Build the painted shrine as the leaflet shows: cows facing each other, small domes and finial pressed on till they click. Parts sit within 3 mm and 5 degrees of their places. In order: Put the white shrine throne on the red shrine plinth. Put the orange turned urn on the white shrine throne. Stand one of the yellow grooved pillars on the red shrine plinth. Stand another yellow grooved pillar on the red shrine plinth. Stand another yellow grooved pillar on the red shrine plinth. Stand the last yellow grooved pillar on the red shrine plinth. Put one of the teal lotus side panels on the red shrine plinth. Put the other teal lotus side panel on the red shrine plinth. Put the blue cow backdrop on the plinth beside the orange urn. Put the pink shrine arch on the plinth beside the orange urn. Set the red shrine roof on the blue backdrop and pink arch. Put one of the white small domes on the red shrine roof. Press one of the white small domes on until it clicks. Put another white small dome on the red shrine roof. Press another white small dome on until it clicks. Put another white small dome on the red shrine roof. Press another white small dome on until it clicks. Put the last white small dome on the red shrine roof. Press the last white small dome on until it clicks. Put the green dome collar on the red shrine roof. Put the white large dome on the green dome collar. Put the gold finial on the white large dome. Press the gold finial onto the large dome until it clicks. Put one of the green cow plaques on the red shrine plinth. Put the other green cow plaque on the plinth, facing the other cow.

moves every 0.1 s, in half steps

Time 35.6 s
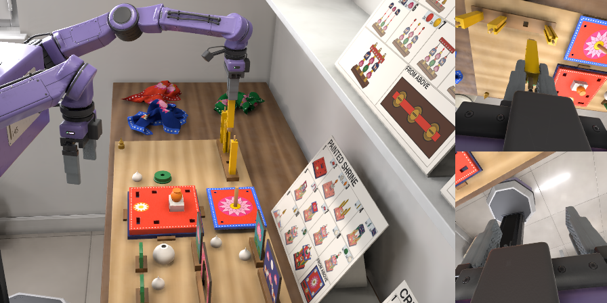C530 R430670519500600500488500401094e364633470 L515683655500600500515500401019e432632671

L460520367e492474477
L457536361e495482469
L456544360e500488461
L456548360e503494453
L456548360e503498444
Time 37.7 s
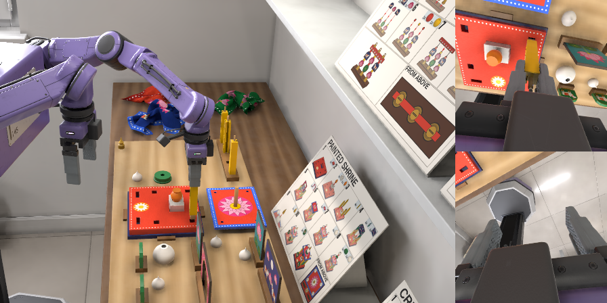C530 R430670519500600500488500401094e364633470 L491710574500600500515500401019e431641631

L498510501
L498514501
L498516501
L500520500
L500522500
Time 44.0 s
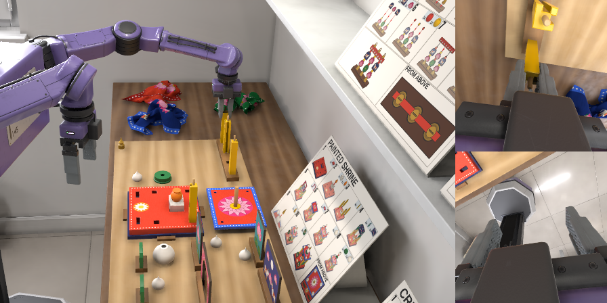C530 R430670519500600500488500401094e364633470 L511720697500600500401500486019e428654696

hold
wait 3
L500476500
L500452500
L500424500
L499408498
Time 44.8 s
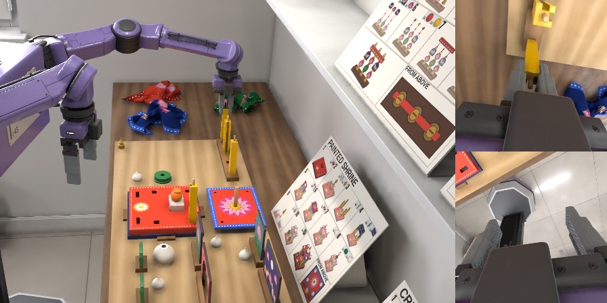C530 R430670519500600500488500401094e364633470 L512715697500600500401500486019e428651696

L497400499
L497398499e497468493
L498398501
L499398498500498500500
L497398493500496500500
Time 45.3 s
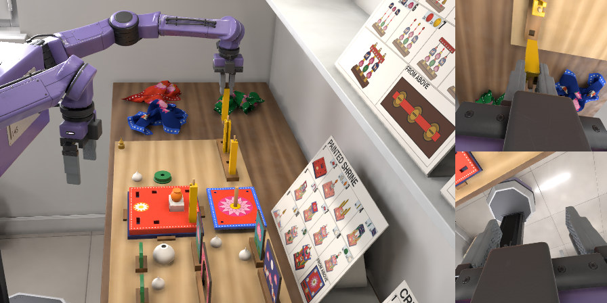C530 R430670519500600500488500401094e364633470 L511696697500600500401500486019e427645695

L493400479500490500500
L485420456500478500500
L478448433500464500500
L472484414500454500500
L471508406498450501500e480478518
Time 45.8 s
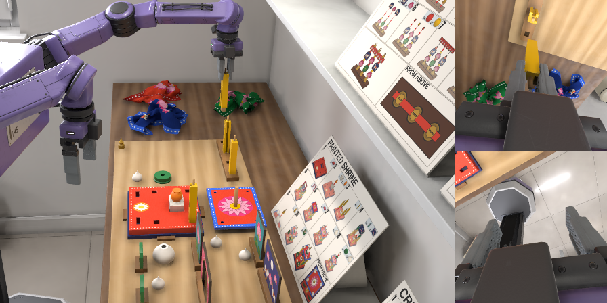C530 R430670519500600500488500401094e364633470 L509682689501600500404501471019e425637694

L467526403498448501500e485484516
L466532401498448501500e489488509
L468534400498448501500e494486501
L467534398498448501500e497484493
L467534398498448501500e501482487
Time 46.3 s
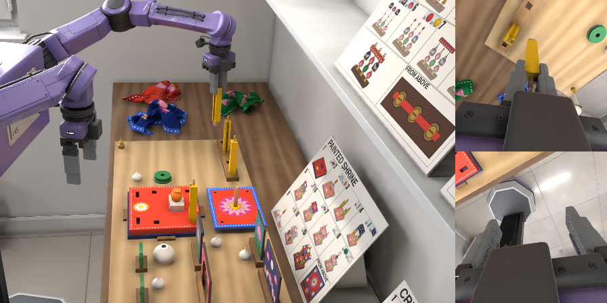C530 R430670519500600500488500401094e364633470 L503687670501600500420501440019e423634695

L467534398500446500500e504482480
L468534400500446500500
L468534400500446500500
L468534400498448501500
L466534401498448501500
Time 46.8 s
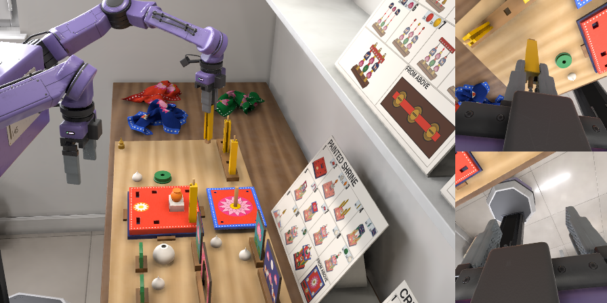C530 R430670519500600500488500401094e364633470 L497694650501600501446501416019e424630690

L468534400498448501500
L468534400498448501500e514484452
L468534400500448500500e514488448
L468534400500448500500
L468534400500448500500
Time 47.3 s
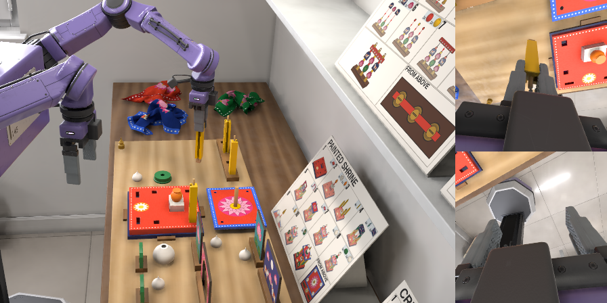C530 R430670519500600500488500401094e364633470 L491701631500600501478501403019e426627681

L468534400498448501500
L470534408498450501500
L472536418498456501500e511496442
L478536437499466498500e511502456
L485534456499478498500
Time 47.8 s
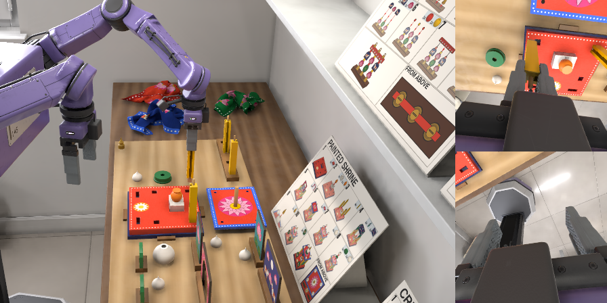C530 R430670519500600500488500401094e364633470 L486707614500600500509500400019e429625669

L491524475499488498500
L497514488500494500500
hold
hold
hold
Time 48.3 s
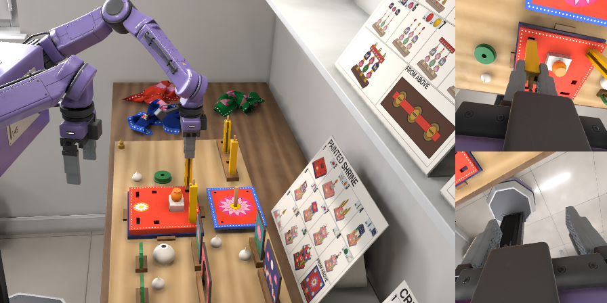C530 R430670519500600500488500401094e364633470 L485710611500600500515500401019e430626666

hold
L499504503499500498500
L499508503
L499512503
L498516501
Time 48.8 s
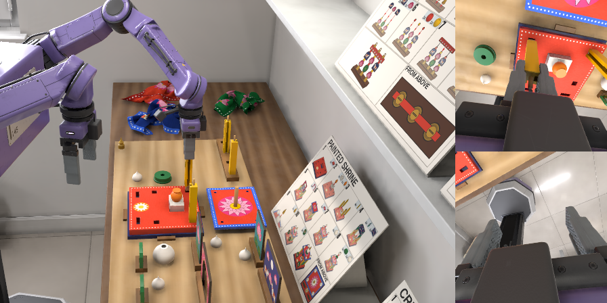C530 R430670519500600500488500401094e364633470 L485712611501600500515500401019e430626666

L498520501
L498524501
L500524500
L500524500
hold
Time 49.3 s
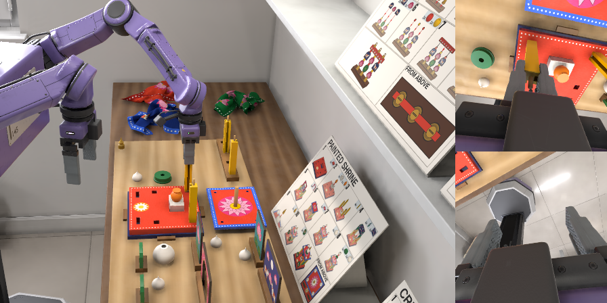C530 R430670519500600500488500401094e364633470 L485716611501600500515500401019e430627666

L500510500
hold
hold
L498502501500500500513
hold
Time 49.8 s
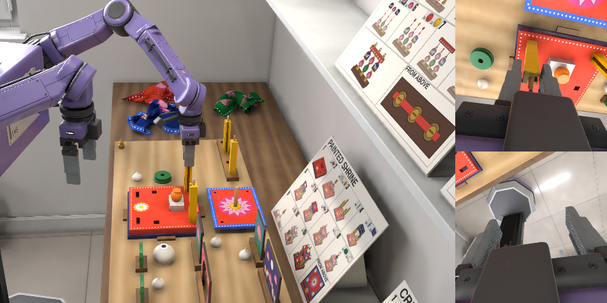C530 R430670519500600500488500401094e364633470 L485717611501600500515500401032e431627666

hold
hold
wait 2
L500474500500500500506
L503446501
L507410506e480470514
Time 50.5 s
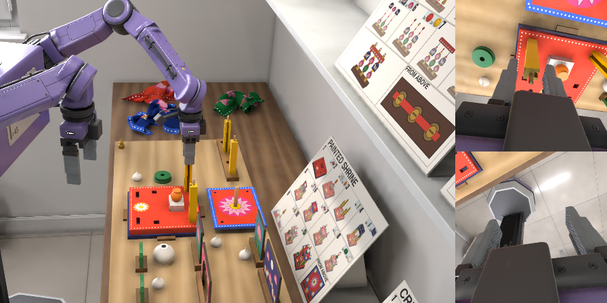C530 R431670519500600500488500401094e364633470 L485713611501600500515500401038e430626666

L516390517e480468518
L540404541e488486523
L571436569
L593480590
L605512602
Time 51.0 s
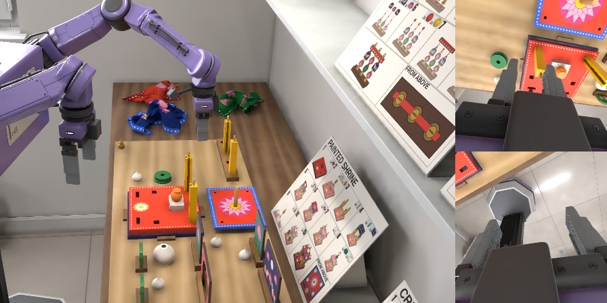C530 R430670519500600500488500401094e364633470 L495699621501600500515500401038e428624669

L607532605
L604538604
L596538597
L587534586
L568528568
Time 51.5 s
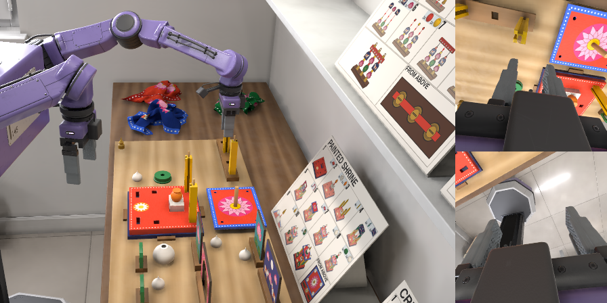C530 R430670519500600500488500401094e364633470 L514705640500600500515500401038e435638668

L551520549502500499500
L531512530
L516506515
hold
hold
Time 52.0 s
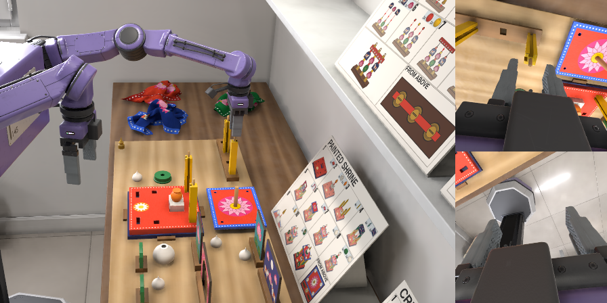C530 R430670519500600500488500401094e364633470 L519707645500600500515500401038e437646664

hold
hold
L500518500
L500538500
L499558503
L501564502498500501500
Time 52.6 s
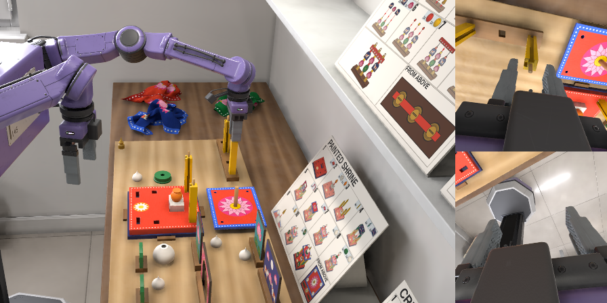C530 R430670519500600500488500401094e364633470 L519713645500600500515500401038e438647664

L501558502
L500546500
L500528500
hold
hold
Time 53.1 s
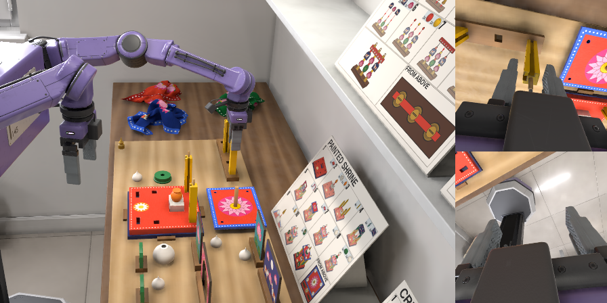C530 R430670519500600500488500401094e364633470 L519720645500600500515500401038e438651664

hold
hold
L500500500500500500462
hold
hold
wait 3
